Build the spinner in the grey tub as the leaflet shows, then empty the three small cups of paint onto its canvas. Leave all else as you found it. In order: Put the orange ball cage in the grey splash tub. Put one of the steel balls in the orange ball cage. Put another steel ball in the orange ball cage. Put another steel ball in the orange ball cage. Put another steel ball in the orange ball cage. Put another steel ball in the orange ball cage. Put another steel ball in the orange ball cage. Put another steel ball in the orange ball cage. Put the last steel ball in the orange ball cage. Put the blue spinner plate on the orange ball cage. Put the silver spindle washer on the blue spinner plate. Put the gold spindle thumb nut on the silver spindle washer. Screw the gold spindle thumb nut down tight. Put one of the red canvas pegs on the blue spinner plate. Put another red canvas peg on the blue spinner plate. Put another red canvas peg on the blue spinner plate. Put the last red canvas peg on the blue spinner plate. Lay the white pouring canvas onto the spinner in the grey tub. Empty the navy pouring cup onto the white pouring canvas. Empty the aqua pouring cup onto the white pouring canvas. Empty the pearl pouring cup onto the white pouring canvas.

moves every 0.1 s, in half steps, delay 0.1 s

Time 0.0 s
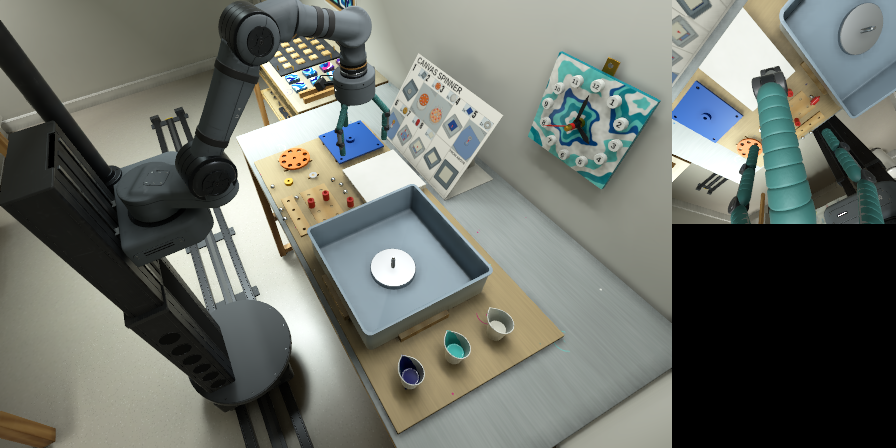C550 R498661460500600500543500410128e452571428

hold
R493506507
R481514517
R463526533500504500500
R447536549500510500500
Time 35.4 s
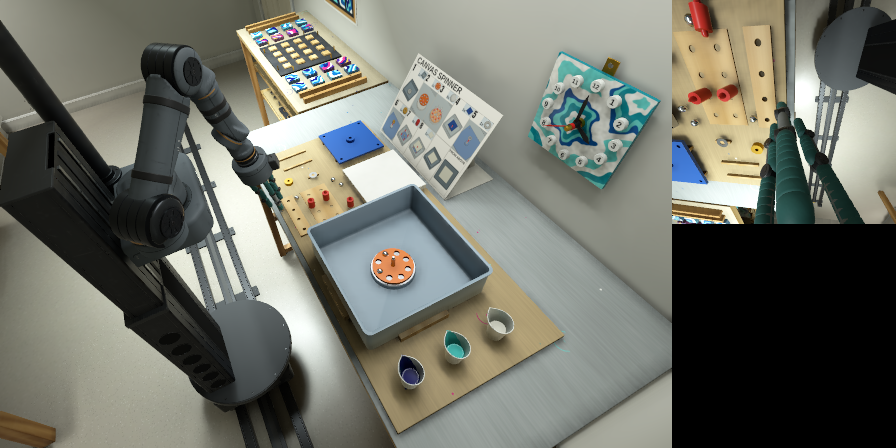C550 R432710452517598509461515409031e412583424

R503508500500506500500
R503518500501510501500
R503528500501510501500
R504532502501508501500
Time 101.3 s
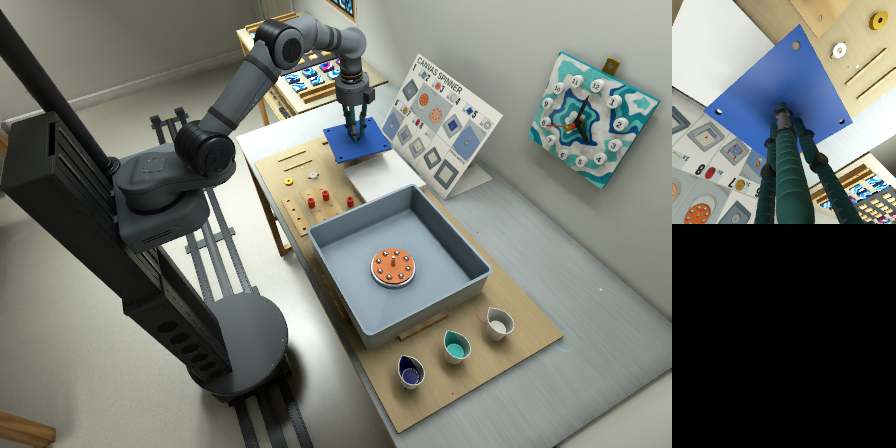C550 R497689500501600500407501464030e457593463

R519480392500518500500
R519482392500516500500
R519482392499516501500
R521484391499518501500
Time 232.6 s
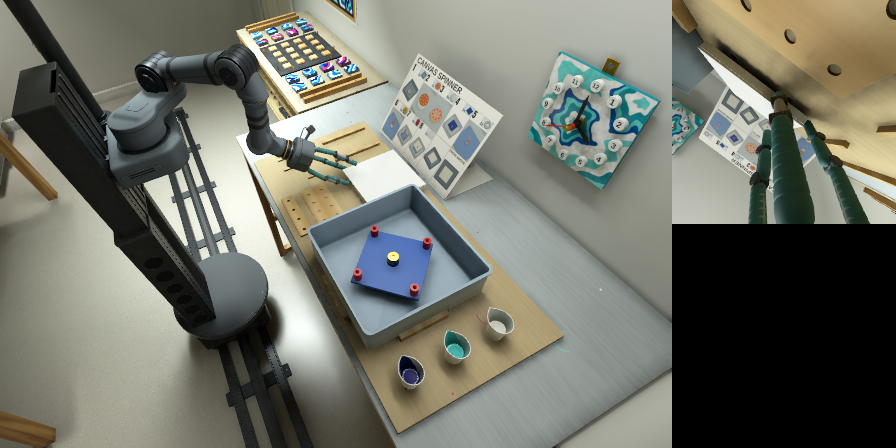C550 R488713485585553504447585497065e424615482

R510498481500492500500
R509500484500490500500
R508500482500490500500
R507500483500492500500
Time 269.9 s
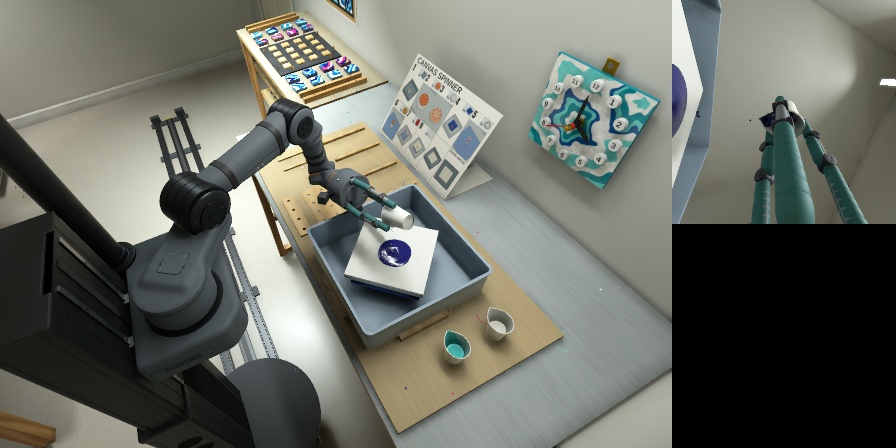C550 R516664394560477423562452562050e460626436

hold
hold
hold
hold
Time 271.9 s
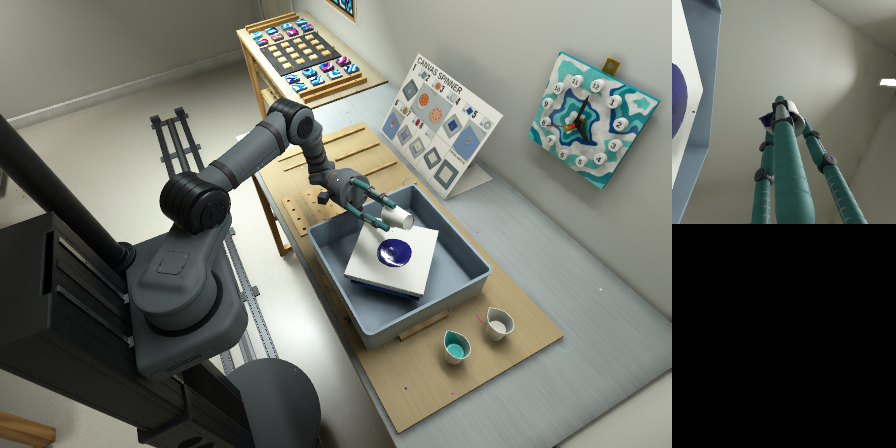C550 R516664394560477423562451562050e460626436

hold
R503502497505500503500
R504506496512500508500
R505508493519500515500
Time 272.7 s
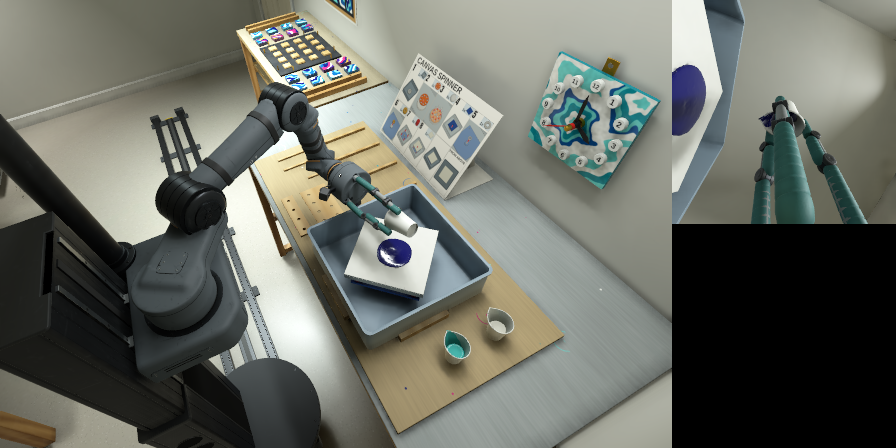C550 R518667392562500421568450554050e458613433

R508514488531500523500e491432463
R511512485530502522500e497434457
R514512482528502523500
R517514483530500524500
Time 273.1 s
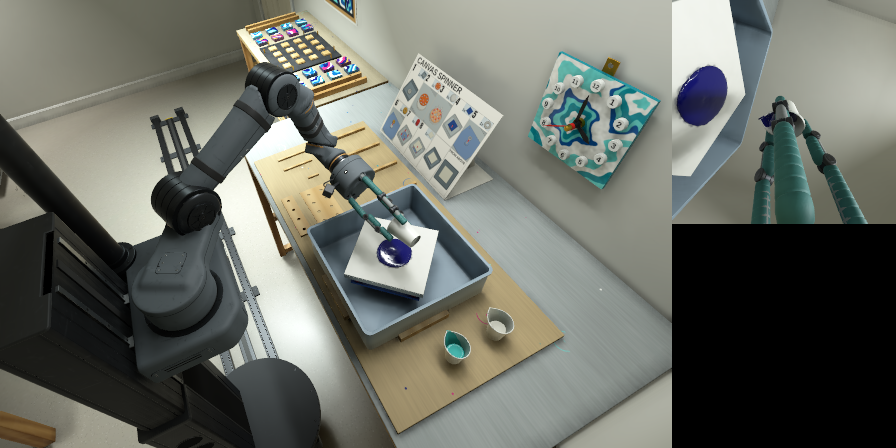C550 R519670389559527424577452542050e457598426

R515514481530500524500
R512514481530500522500
R511514477530500522500
R508514461530502522500
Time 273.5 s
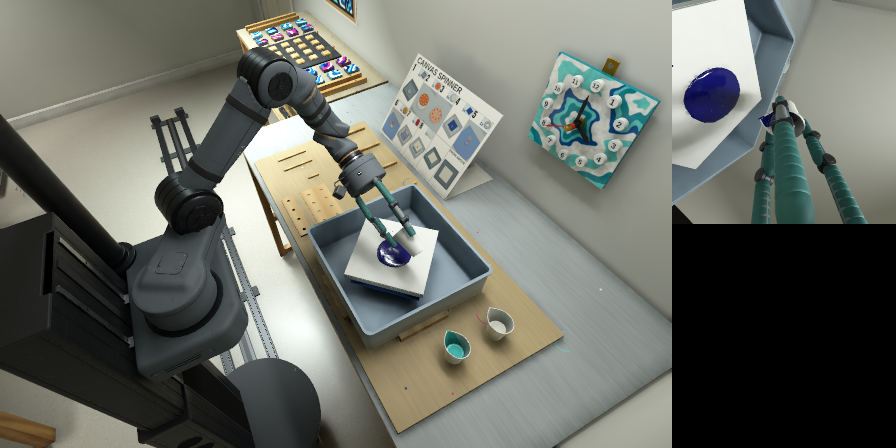C550 R523673385552552433584457532050e458585415

R505516445530504522500
R500518425531506520500
R497518412531508520500
R496518408530508519500
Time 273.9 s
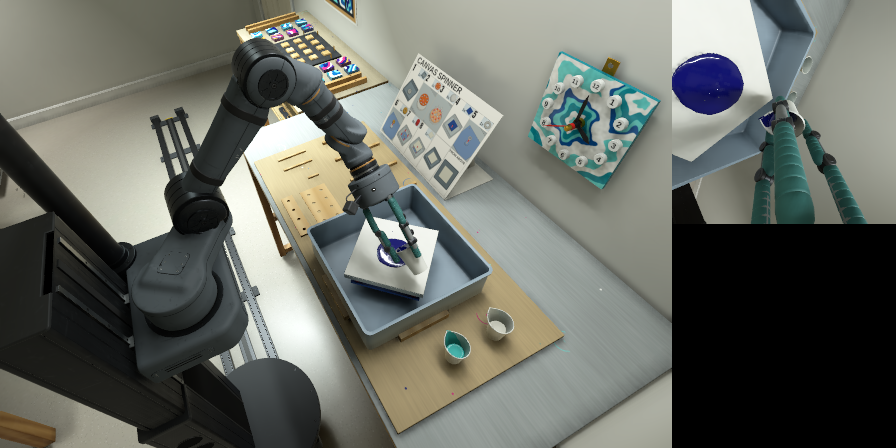C550 R524677374541573446591465521050e461575399

R496518408530508519500
R496518408531508520500
R496518408531508520500
R497518406530508519500
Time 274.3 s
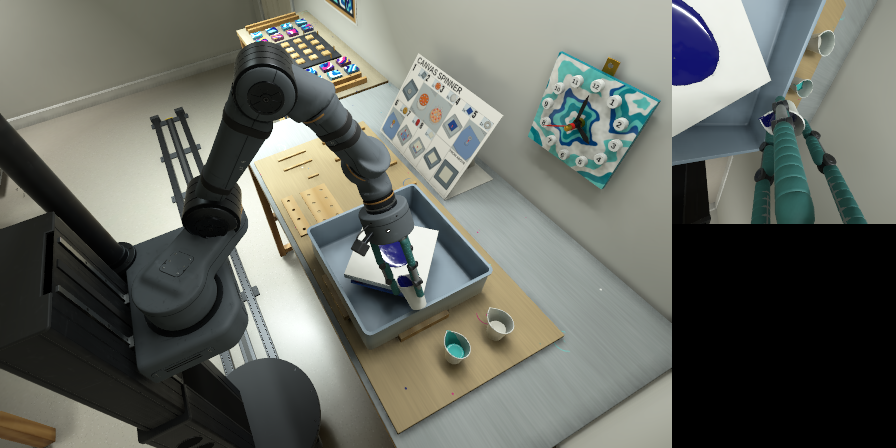C550 R522680354526589462597475508050e467568378

R496518408530508519500
R494518406533508519500
R494520409533508519500
R494530417529506517500
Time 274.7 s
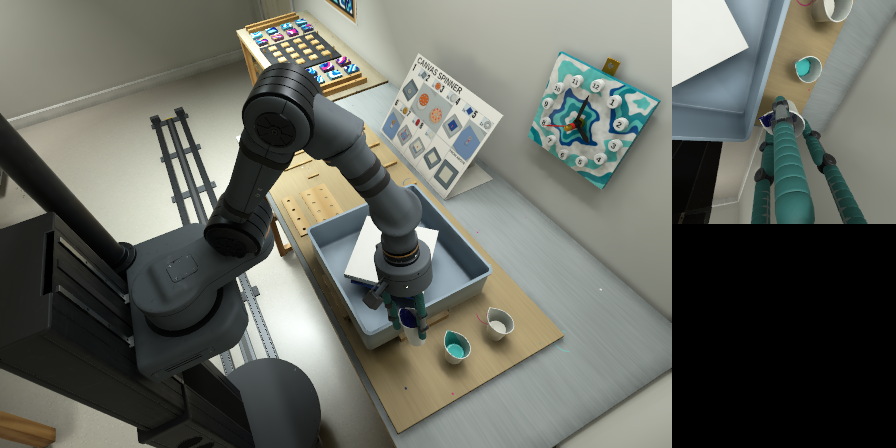C550 R521684334511598482599488498050e477566354

R495542435523504514500
R497560460516504509500
R497572481
R498572494501500501500
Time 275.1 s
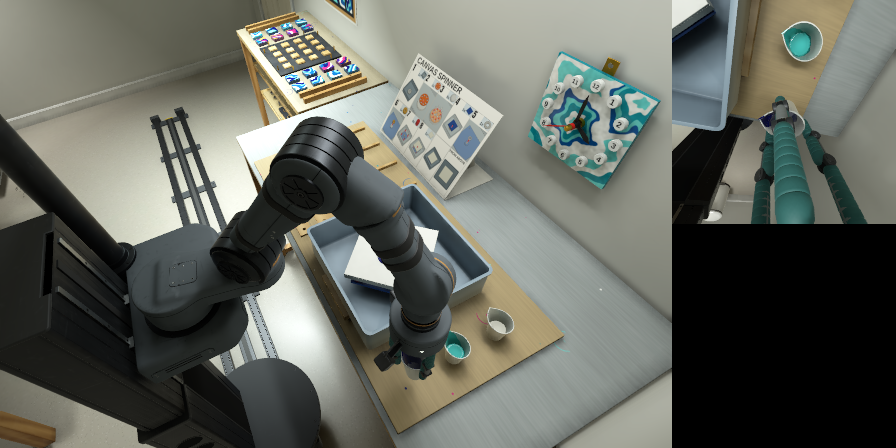C550 R521693319500600500600500492050e488571333

R499564501
R500546503e523534499
R501528501
R499512501
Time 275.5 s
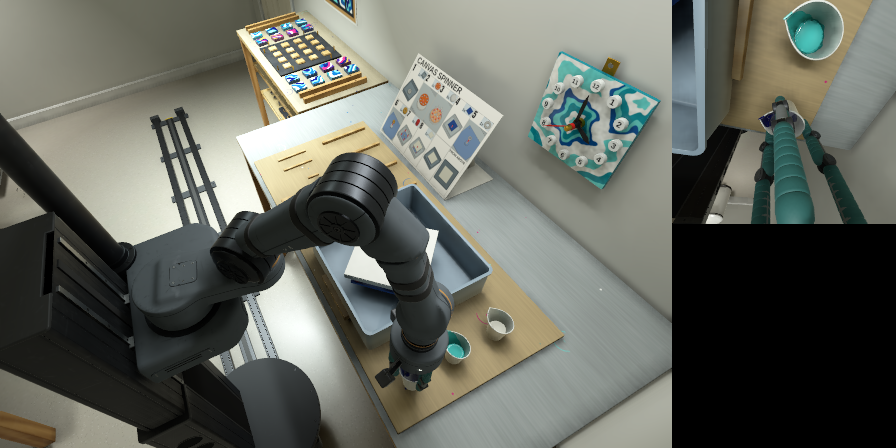C550 R520707318499600500600501492050e496580329

R500504500
hold
hold
R499502501500500500516
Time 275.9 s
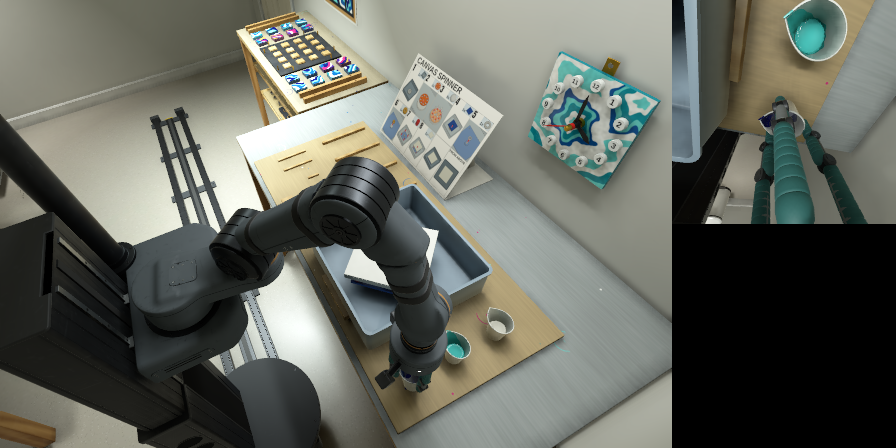C550 R520708318500600500600500492050e497581329

hold
hold
hold
hold
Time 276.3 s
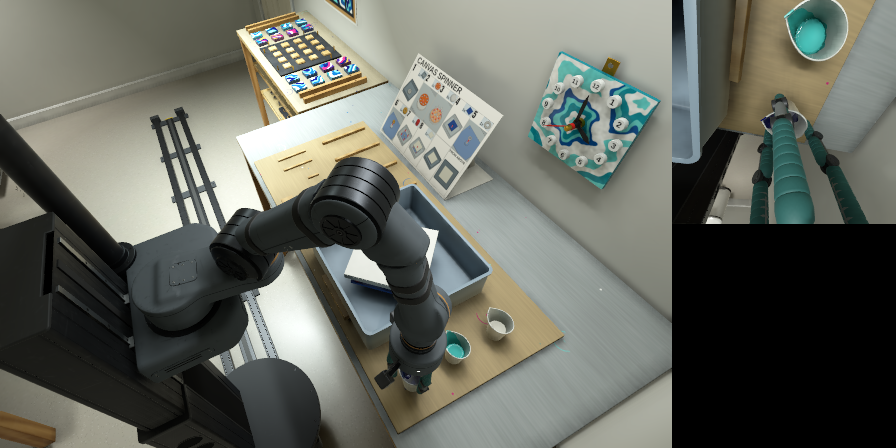C550 R520708318500600500600500492061e497582329

hold
hold
hold
hold
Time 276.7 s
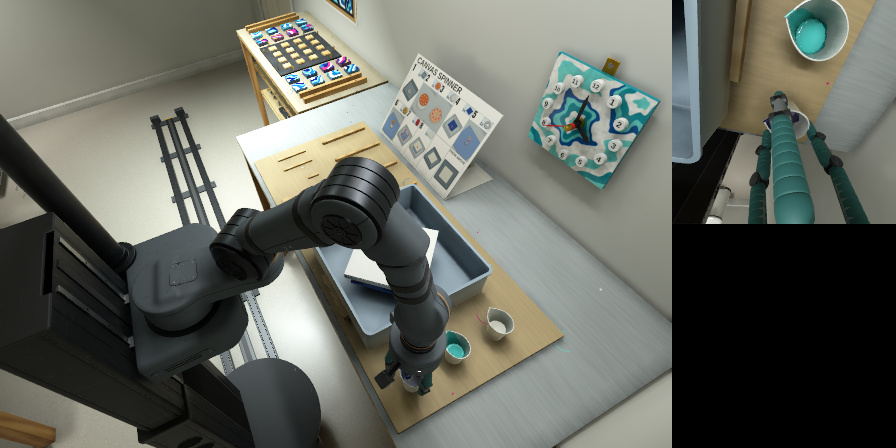C550 R520708319500600500600500492066e497582329

hold
R500484500
R500466500
R503456500
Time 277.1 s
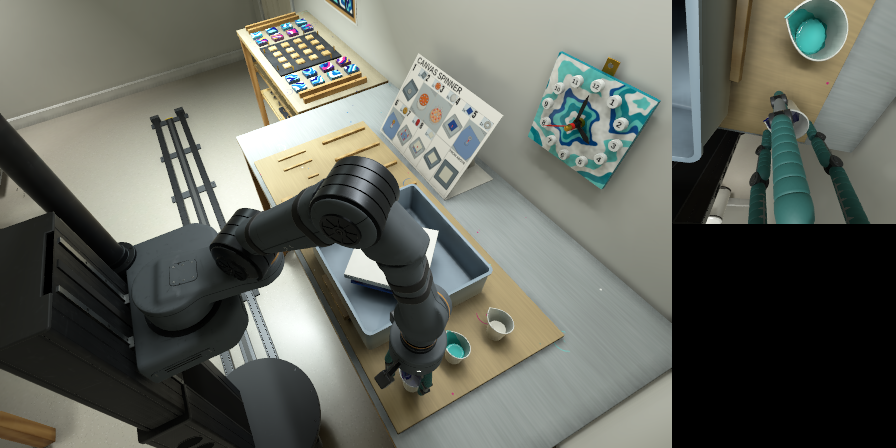C550 R520707319500600500600500492066e496581329

R507454502
R523464511
R544476522500500500503
R566486535
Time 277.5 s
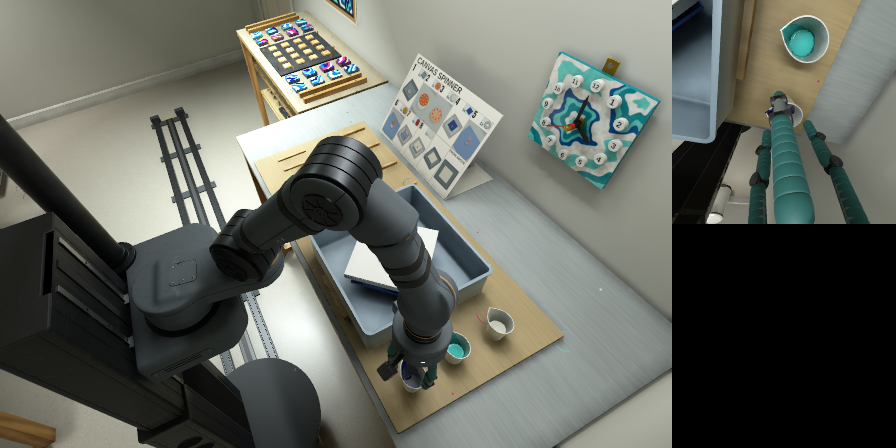C550 R522698319500600500600500492066e492575332

R581492543
R582496545
R576498540
R558498529
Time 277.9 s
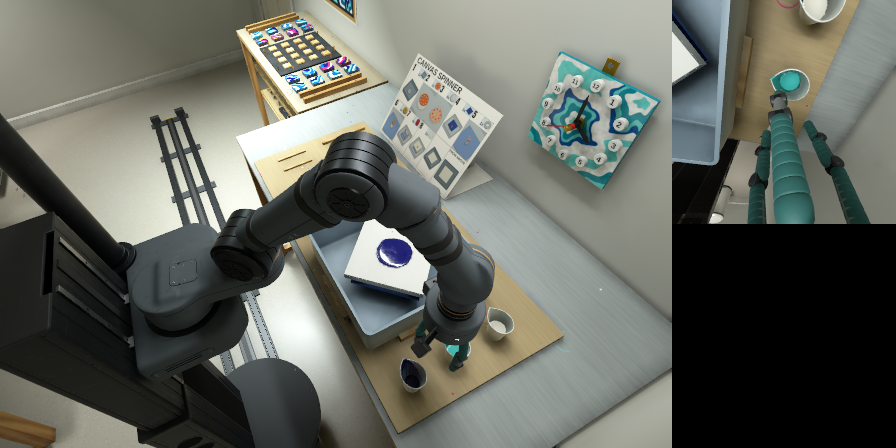C550 R538696328499600500600501492069e499580338

R537498518
R518500508
R505500503
hold
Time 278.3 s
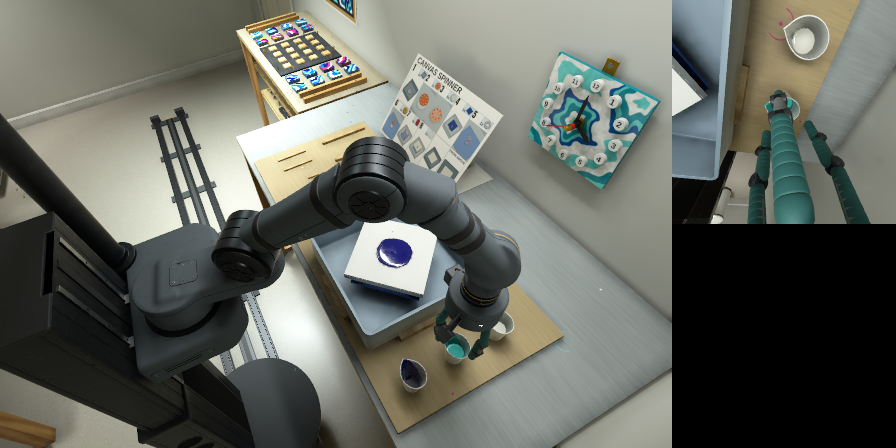C550 R547695333500600500600500492069e503584341

hold
hold
R502514496
R503530495
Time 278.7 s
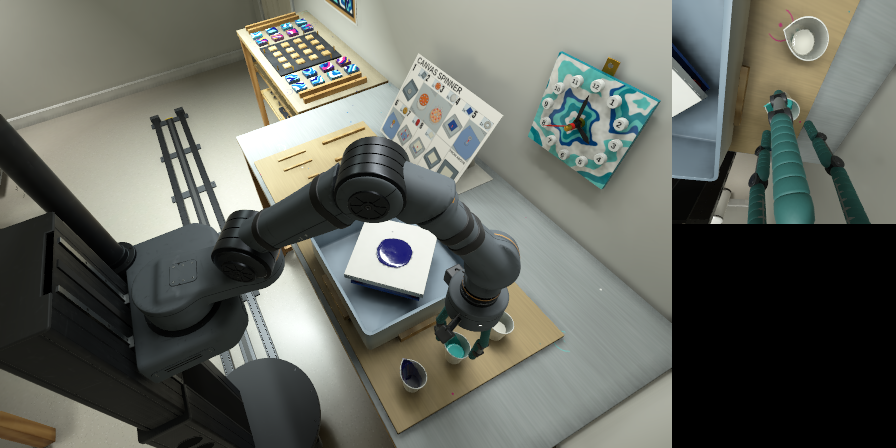C550 R547695333500600500600500492069e503584341

R503542495
R500546497
R499542499
R499532501
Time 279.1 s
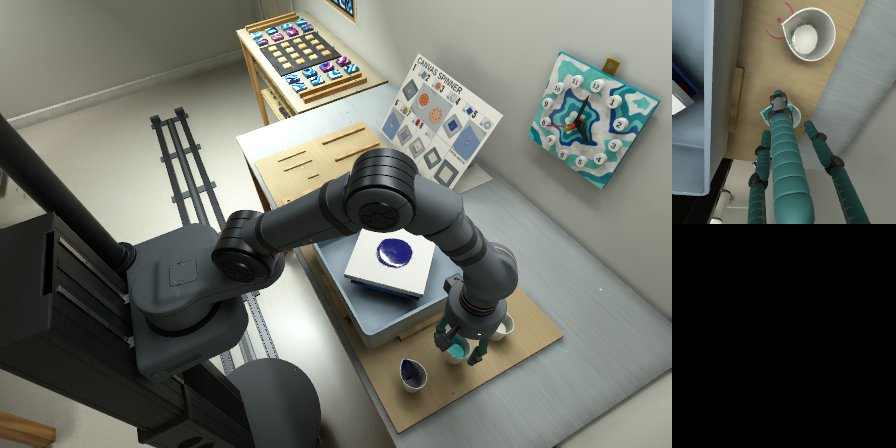C550 R548704332500600500600500492069e506588339

R501518501
hold
R500500500500498500500
hold
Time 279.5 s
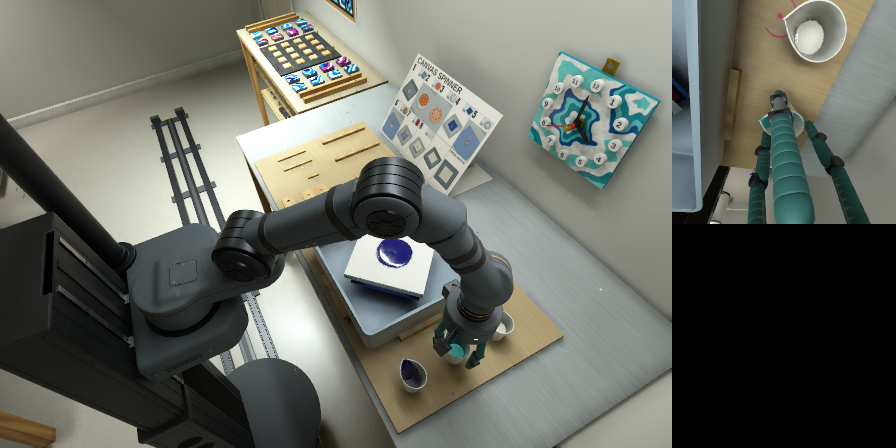C550 R548708332500600500600500492069e508591339

hold
R500500500500500500480
hold
hold
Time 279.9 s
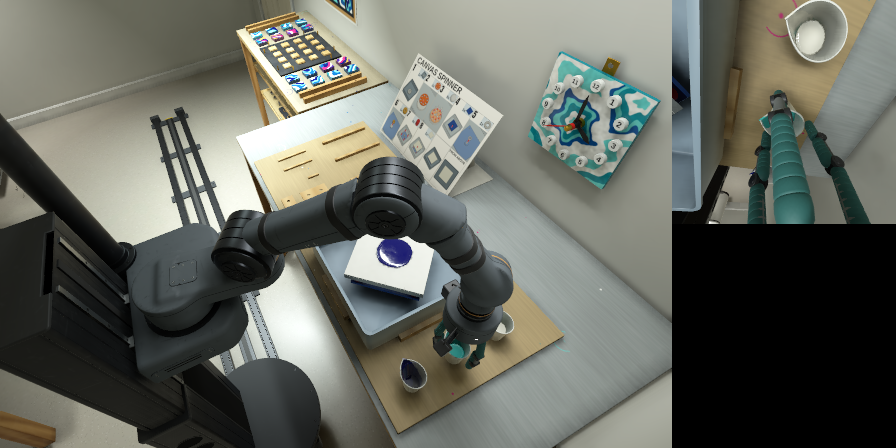C550 R548708332500600500600500493069e508591339

hold
hold
hold
hold
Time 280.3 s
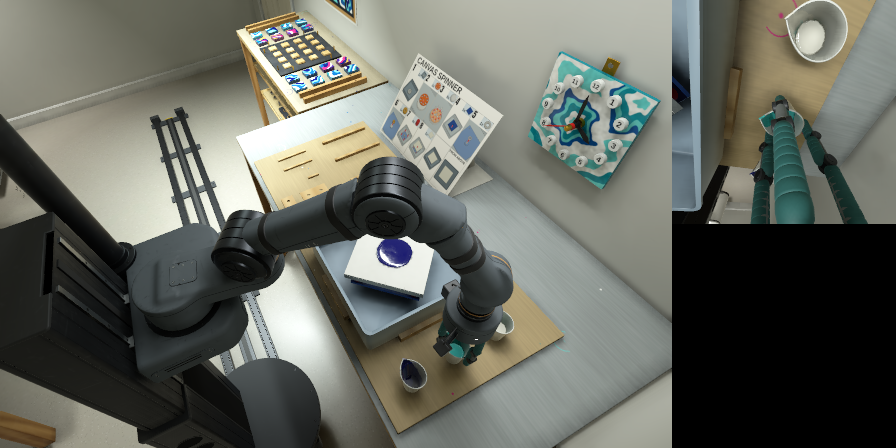C550 R547708332500600500600500493052e508591339

hold
R500482500
R500460500
R499436501
